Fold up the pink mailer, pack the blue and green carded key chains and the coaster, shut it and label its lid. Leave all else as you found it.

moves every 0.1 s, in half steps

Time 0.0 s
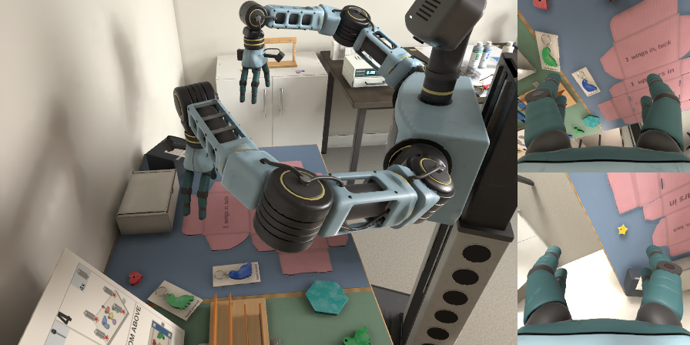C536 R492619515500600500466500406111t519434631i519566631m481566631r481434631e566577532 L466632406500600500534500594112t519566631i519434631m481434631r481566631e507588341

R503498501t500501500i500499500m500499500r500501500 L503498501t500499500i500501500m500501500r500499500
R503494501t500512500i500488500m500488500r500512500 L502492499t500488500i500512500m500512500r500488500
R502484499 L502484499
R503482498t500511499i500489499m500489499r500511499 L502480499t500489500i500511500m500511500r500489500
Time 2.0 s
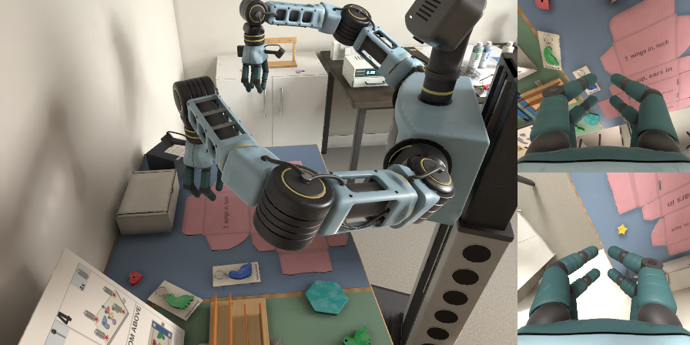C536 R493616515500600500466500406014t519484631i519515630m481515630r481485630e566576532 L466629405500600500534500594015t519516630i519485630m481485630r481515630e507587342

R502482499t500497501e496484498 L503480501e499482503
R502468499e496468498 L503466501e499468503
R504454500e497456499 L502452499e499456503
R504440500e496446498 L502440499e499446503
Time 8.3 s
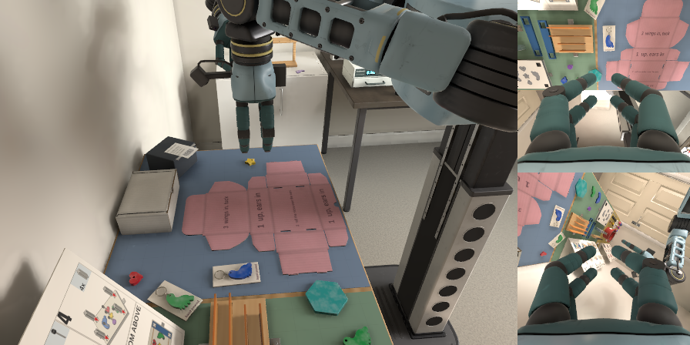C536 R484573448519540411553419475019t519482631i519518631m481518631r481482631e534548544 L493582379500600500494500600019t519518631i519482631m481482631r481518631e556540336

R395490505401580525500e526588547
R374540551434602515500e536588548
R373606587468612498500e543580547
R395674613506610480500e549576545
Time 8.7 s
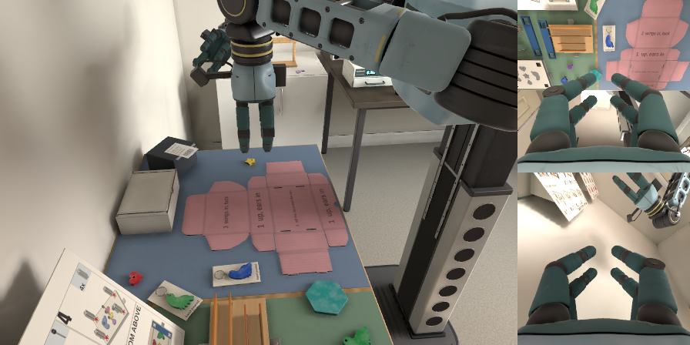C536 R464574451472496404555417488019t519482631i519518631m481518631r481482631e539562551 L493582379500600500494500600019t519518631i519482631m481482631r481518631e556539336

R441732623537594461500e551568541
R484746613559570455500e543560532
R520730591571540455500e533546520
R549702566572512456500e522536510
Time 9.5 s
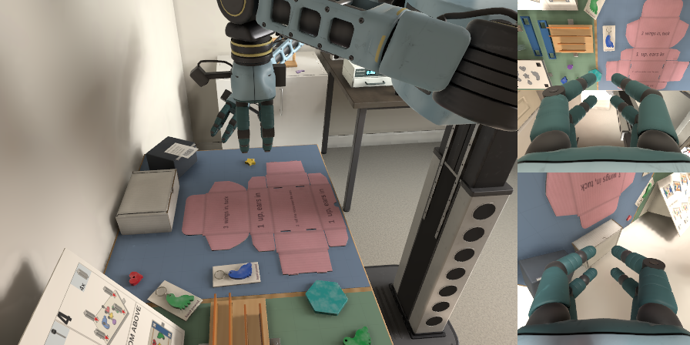C536 R468637476452561437513435426019t519482631i519518631m481518631r481482631e549576558 L493582379500600500494500600019t519518631i519482631m481482631r481518631e556539336

R533524489524458493500
R510502485514464501500
R502496485509472504500
R501494490507480503500
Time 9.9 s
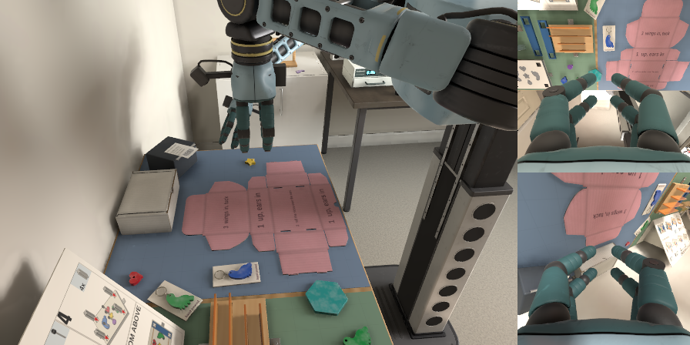C536 R473640474467569436527442423019t519482631i519518631m481518631r481482631e547578556 L493582379500600500494500600019t519518631i519482631m481482631r481518631e556539336

hold
hold
R502498499
hold
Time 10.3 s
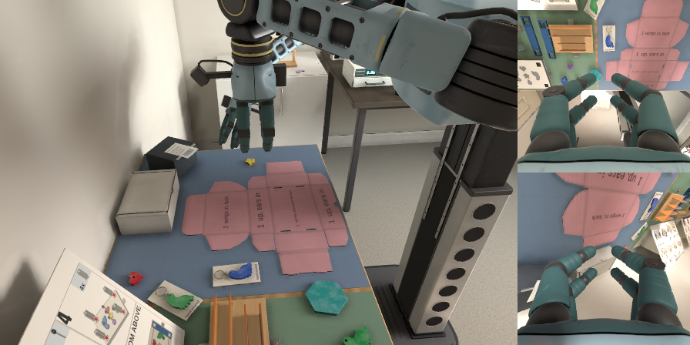C536 R473640473470570435532443424019t519482631i519518631m481518631r481482631e546578555 L493582379500600500494500600019t519518631i519482631m481482631r481518631e556539336

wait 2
L503500501
L505504511506502499500
L507516531517502497500
L510528562534504494500e493516500
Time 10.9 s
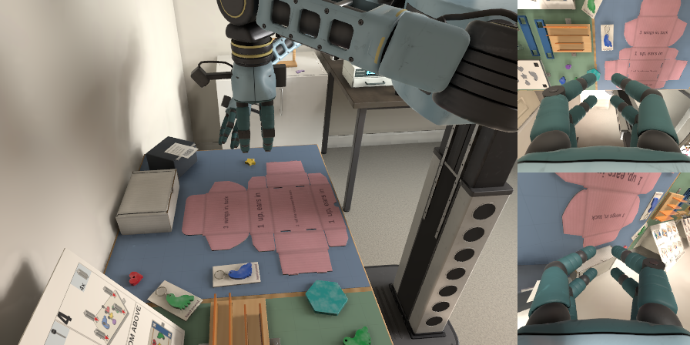C536 R473640473470570435532443424019t519482631i519518631m481518631r481482631e546578555 L494582380501600503495497600019t519518631i519482631m481482631r481518631e556540336

L514538597552504489500e493526497
L521542630572502484500e490530499
L527534659592496479500e491542496
L526516676608482474500e495552491
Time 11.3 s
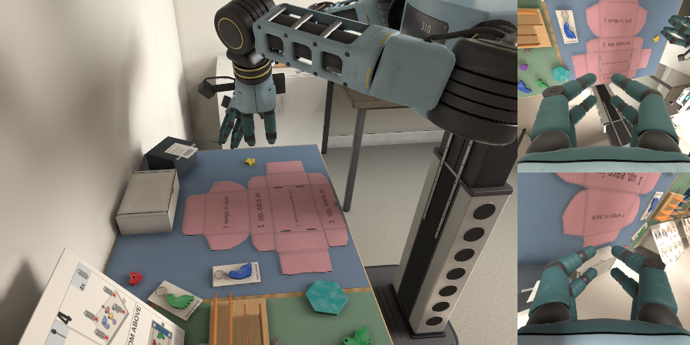C536 R473640473470570435532443424019t519482631i519518631m481518631r481482631e546578555 L496589399509593536495465593019t519518631i519482631m481482631r481518631e555544336

L516492680620464467500e495560491
L490468665627444458500e500568488
Re496498498 L457458634625422447500e501572490
L416468589617400434500e505574490
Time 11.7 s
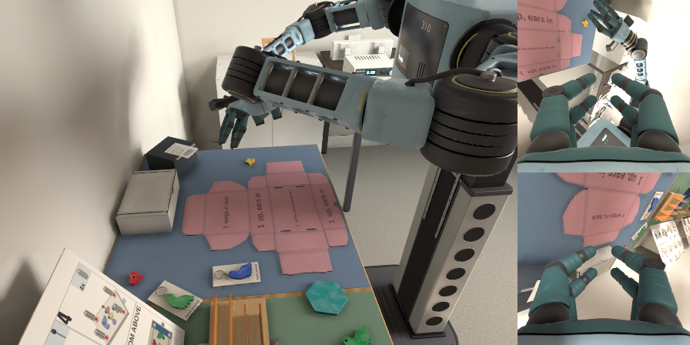C536 R473640473470570435532443424019t519482631i519518631m481518631r481482631e546578555 L496585428508549587465420548019t519518631i519482631m481482631r481518631e554554335

L379504536599380421500e511578491
L359552488577370411500e514572492
L361602449549368407500e509570499
L382646422525374398500e508558502
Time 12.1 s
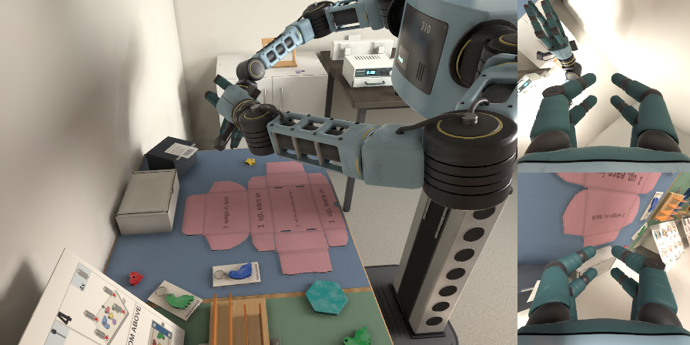C536 R473640473470570435532444424019t519482631i519518631m481518631r481482631e546577555 L474588431458511590425441472019t519518631i519482631m481482631r481518631e555564334

L417672403511386388500e505548504
L457678399512402378500e501538506
L496670404518416376500e502526503
L526652419523426380500e500522504
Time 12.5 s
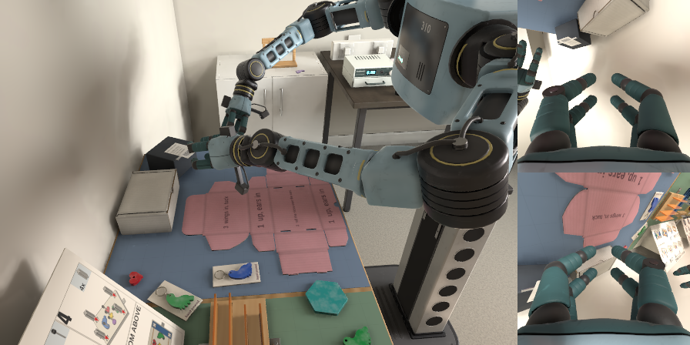C536 R473640473470570435532443424019t519482631i519518631m481518631r481482631e546578555 L463615415431542558433493426019t519518631i519482631m481482631r481518631e556571334

L547630439525438391500e499518505
L558604457523448404500
L561580472520460418500
L556558485516470434500
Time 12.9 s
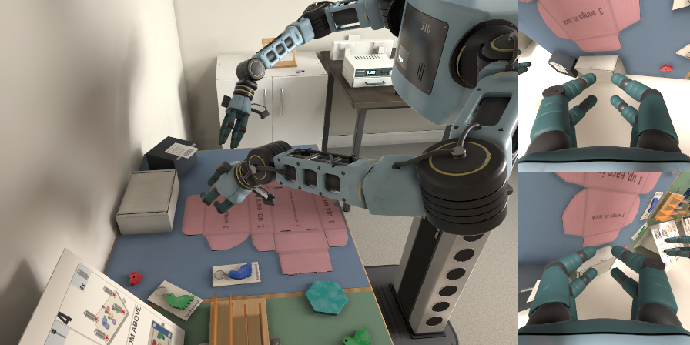C536 R473640473470570435532443424019t519482631i519518631m481518631r481482631e546577555 L471635406447571546468534412019t519518631i519482631m481482631r481518631e557573334

L544538492511480453500
L528522497507490473500
L516510500503496486500
hold
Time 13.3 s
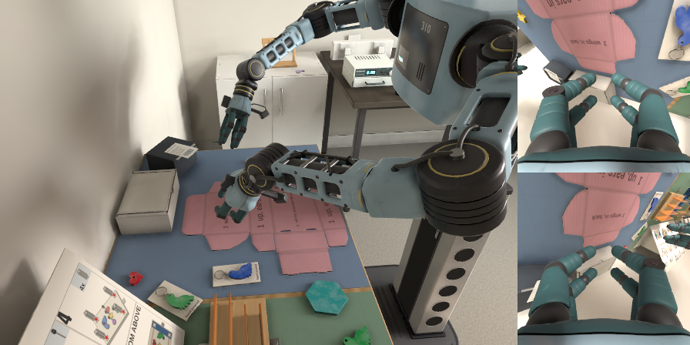C536 R473640473470570435532443424019t519482631i519518631m481518631r481482631e546577555 L476640405458578546483544412019t519518631i519482631m481482631r481518631e557574334

hold
hold
R495530499 L493528500
R487562498 L486560499
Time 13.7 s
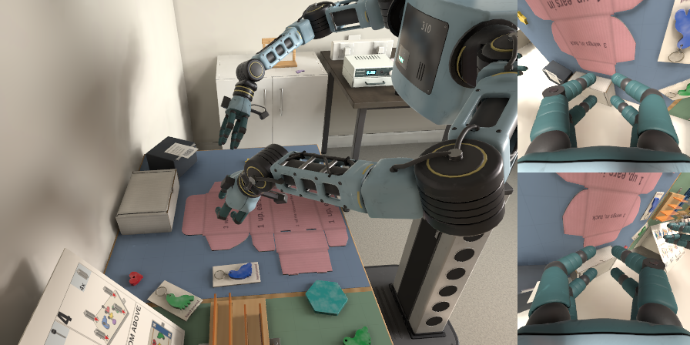C536 R472642473470570435532443424019t519482631i519518631m481518631r481482631e546578555 L476642405459578546484544412019t519518631i519482631m481482631r481518631e557574335

R482588497498500501500 L480588498
R480592498499500503500 L477592497498500501500
R486568499 L485568498
R494538501 L495538499
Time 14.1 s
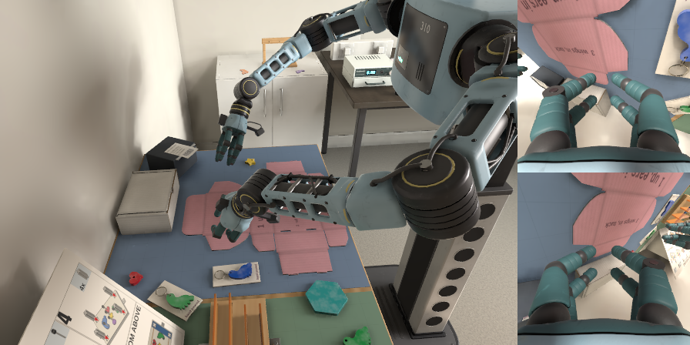C536 R469655473470569435532443424019t519482631i519518631m481518631r481482631e544586549 L472655405459579546483544411019t519518631i519482631m481482631r481518631e553581340

hold
L504502500
hold
hold
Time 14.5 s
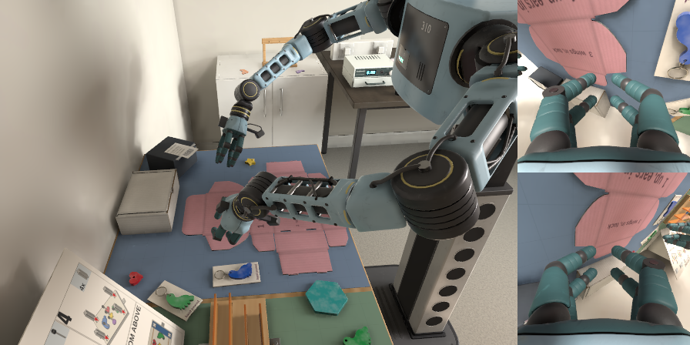C536 R469656473469569435532443424019t519482631i519518631m481518631r481482631e544587548 L473656405459579546484543411019t519518631i519482631m481482631r481518631e553581340

hold
R502498499
hold
R502498499
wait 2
R502498499
hold
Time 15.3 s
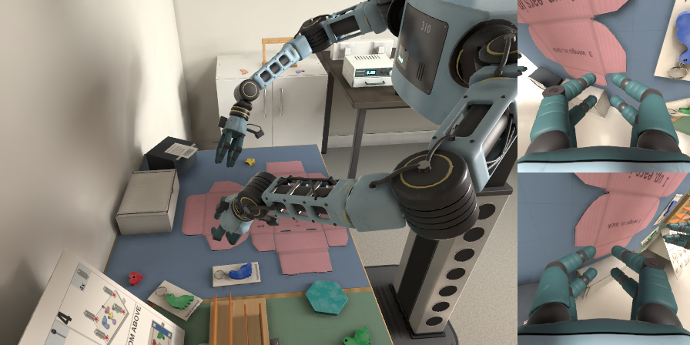C536 R469656473469570435532444424019t519482631i519518631m481518631r481482631e544587548 L472656405459579546484543411019t519518631i519482631m481482631r481518631e553581340

hold
R489534505 L490534495
R476568510 L479566489
R477582512 L479580489
R485568507 L487568494
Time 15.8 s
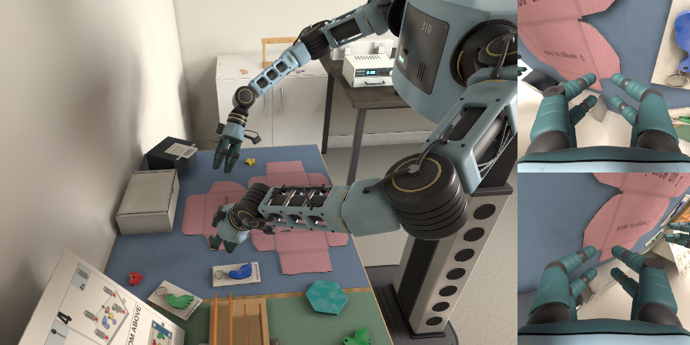C536 R466664474470569435533443424019t519482631i519518631m481518631r481482631e543592543 L470664404459579546483543411019t519518631i519482631m481482631r481518631e552586344

R497540502 L497540499500498500500
R502518496 L503518505
R504504488 L501502513
R505498481 L501498518500500500500
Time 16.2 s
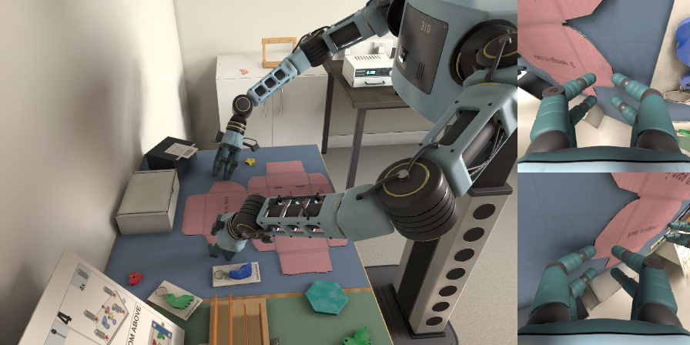C536 R465669473469569435532443424019t519482631i519518631m481518631r481482631e543595540 L469669404459579546484543411019t519518631i519482631m481482631r481518631e551589347

R502496480 L500496516504502500500
R501492486 L502492511512506500500
R503488489 L502488503522510501500
R504484491 L503484501530514503500
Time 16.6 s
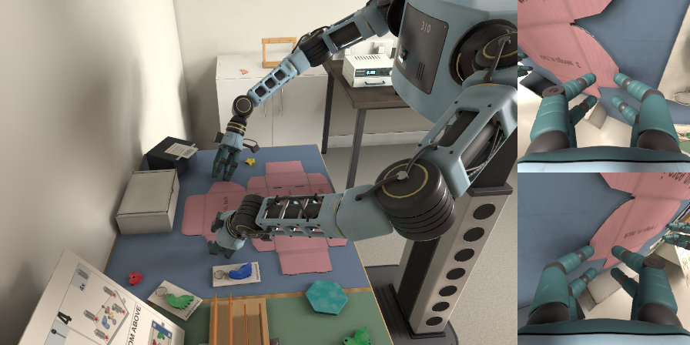C536 R465668471469570435532444424022t519479632i519518631m481518631r481482631e542595539 L469668406460577550482547414023t519521632i519482631m481482631r481518631e551590347

R505478492495498499500e495492503 L503478501530514503500t500496499
R505472492490494499500t500505499 L502472503526512505500t500494498
R503466486486494499500 L503464512521510504500t500493498e505508501
R504462484486494499500t500508498 L501460518517508501500t500491498
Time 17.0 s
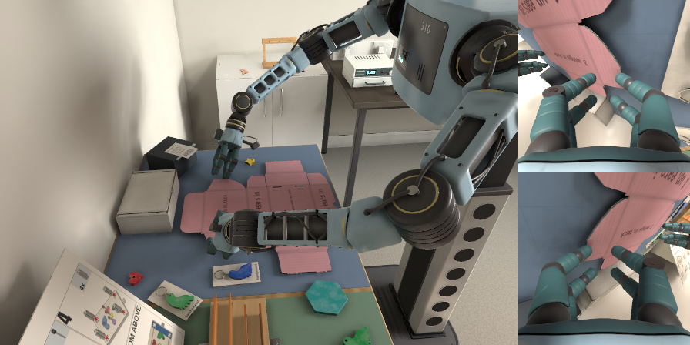C536 R465665471471568433534442426025t519476632i519518631m481518631r481482631e542594541 L469665406463568563476558422025t519524632i519482631m481482631r481518631e555594347

R503464493488496500500t500510498 L502464508t500490498
R502472508t500512497 L505470497504500500500t500489497
R501492518500500500500t500511497 L509478511487492498500t500490497
R500510523505504501500t500501500 L515482533468484498500t500499500
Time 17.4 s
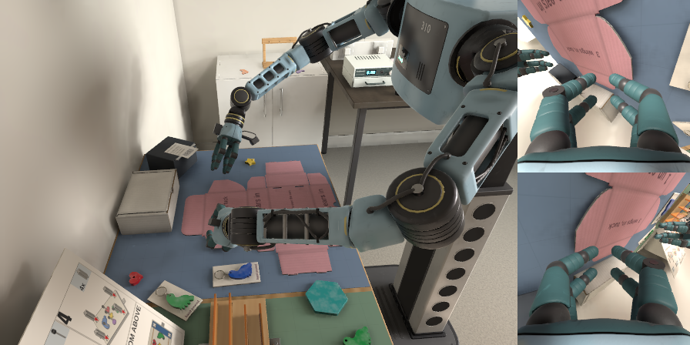C536 R465660471472565430535439429015t519487630i519518631m481518631r481482631e543593542 L470660406464567565475560424015t519513629i519482631m481482631r481518631e555592345

R501524521510506501500t500496501 L520484560454478498500t500504501
R501530518512506500500 L521488574452476499500t500505502
R502536511t500497501 L513508590465482500500e439466554
R501536506 L503532601480488503500
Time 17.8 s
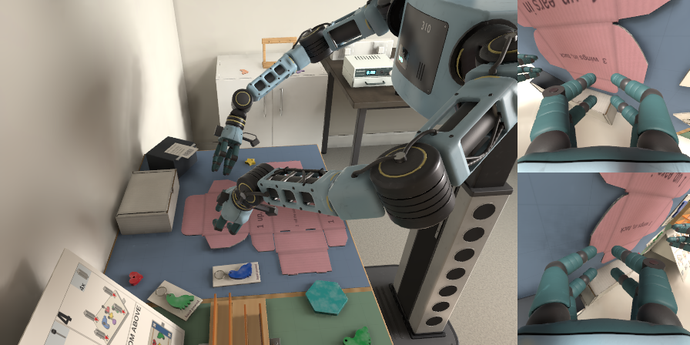C536 R465665474470569434533442425019t519483631i519518631m481518631r481482631e543593542 L472659417459581543485540410019t519517631i519482631m481482631r481518631e547582347

R503528501503502501500 L498556588
R502516496 L499564564
R503504482 L502552534
R504494467500500500500 L504536514
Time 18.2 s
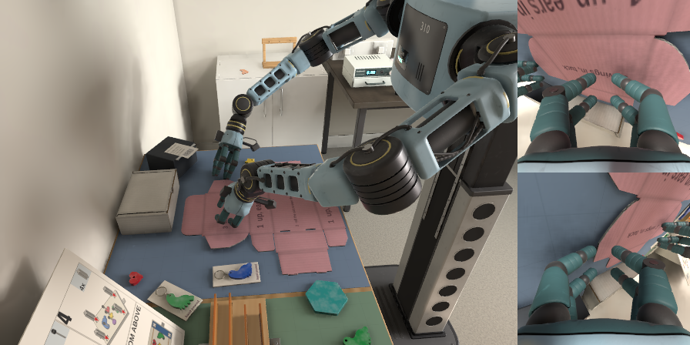C536 R465669474469569435532443424019t519482631i519518631m481518631r481482631e543595540 L471668429458582539487537408019t519518631i519482631m481482631r481518631e542587358

R506474464493496500500
R505454466486492499500
R506446459483492499500e493492500 Lt501502501
R504446449 Lt501503501
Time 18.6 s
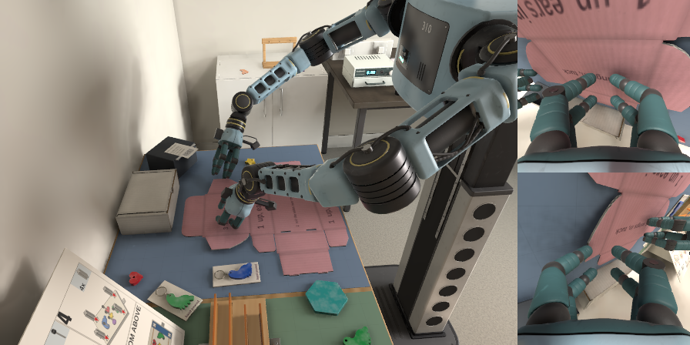C536 R466663469471566431534440428025t518477632i519518631m481518631r481482631e543594540 L472669429457582538487536408017t518515630i519482631m481482631r481518631e542588359

R504460434493496497500t500507498 Lt501504501
R504474422498498492500t500508498 Lt501505502
R502498419500500481500t500507498 L502508499
R500520420504502467500t501503500 Lt501506502
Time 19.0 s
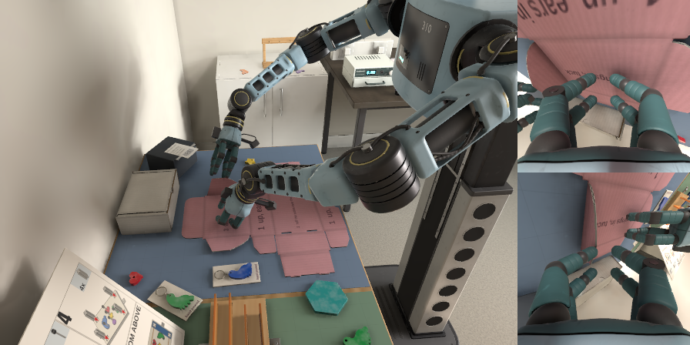C536 R466658459475566429533437429017t518485630i519518631m481518631r481482631e539592537 L472669429457582538487536408017t518515630i519482631m481482631r481518631e542588359

R497538429511504468500
R498546443515504475500t501499501 Lt501507503
R501546460515504486500 Lt501508503
R502540476t500497501 L502504499t501509503
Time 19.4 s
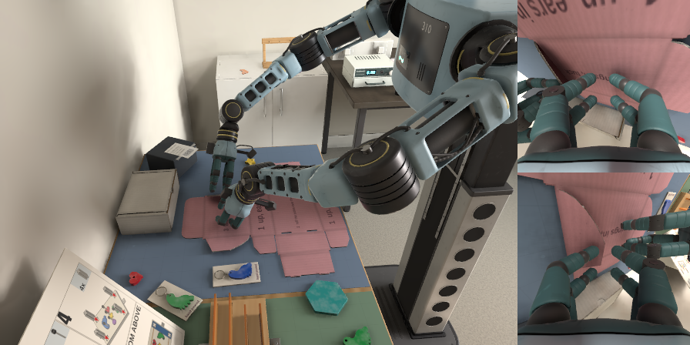C536 R466665449484573434522437425015t519486630i519518631m481518631r481482631e533593523 L472669429458582539487537408016t519515630i519482631m481482631r481518631e542588359

R501532490t500496501 L503484493t501510503
R501524497 L503462482
R502514499t500495501 L505444443t501509503
Rt500494502 L507442407502500499500t499500500
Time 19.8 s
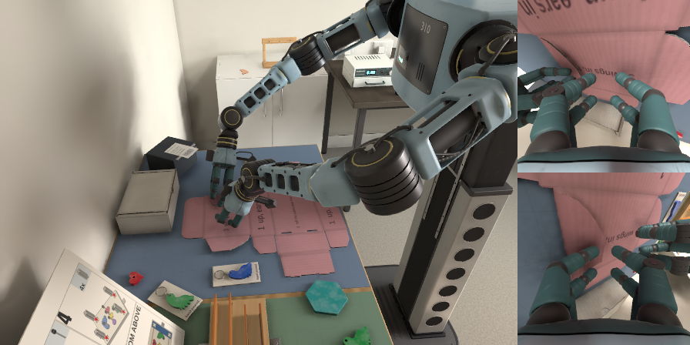C536 R465669448484575436520439424014t519487629i519518631m481518631r481482631e533594520 L472665427458582539487537408026t519524633i519482631m481482631r481518631e542585356

Rt500492503 L500468392506502499500t499495498
Rt500491503 L493498396512506500500t499494498
Rt500490503 L484520409514508501500
R503506501500500500500t500489503 L482528417515506502500
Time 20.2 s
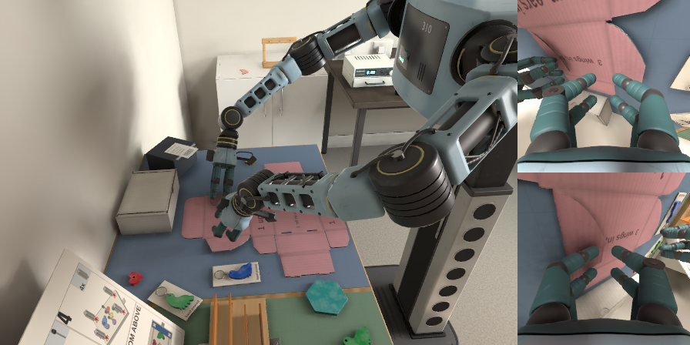C536 R465669448484575436520439423015t518486629i519518631m481518631r481482631e533594520 L471662410459580543485541410020t518519631i519482631m481482631r481518631e548582346

L485520441511504503500
Rt500488504
Rt500487504 L497502488
Rt500486504
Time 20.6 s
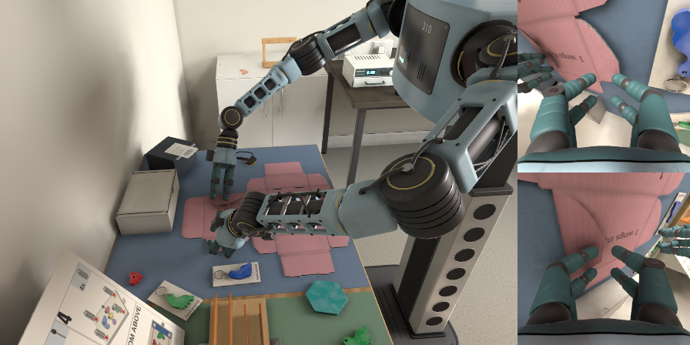C536 R465669448485575436520439423016t518486630i519518631m481518631r481482631e533594520 L469665403459577548483545413020t518518631i519482631m481482631r481518631e551585344

Rt501486504 L500500500500500500500
Rt501485504
Rt501484504 L501500502
L503508498497498499500
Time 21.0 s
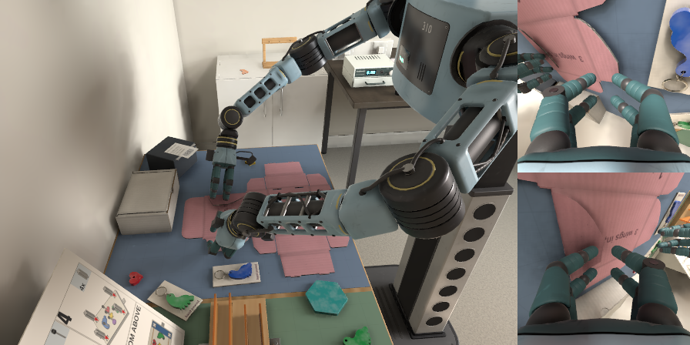C536 R465668448485575436520439424016t519485630i519518631m481518631r481482631e533594520 L469665403459577548483545413020t518518631i519482631m481482631r481518631e551585344

Rt500483504 L506520491495494499500e491494505
R503510501 L504526488493492500500
Rt500482504 L504520491
R503510501 L500510504496496500500
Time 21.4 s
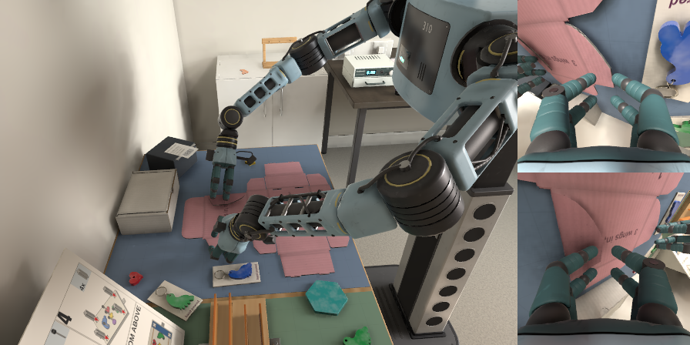C536 R465668448485575436520439424017t519485630i519518631m481518631r481482631e533594519 L470668401458579545486543411020t518518631i519482631m481482631r481518631e550584345

Rt500481503 L498502524
L499490533509504499500
Rt500480503 L501474528531516500500
L501458521549524503500
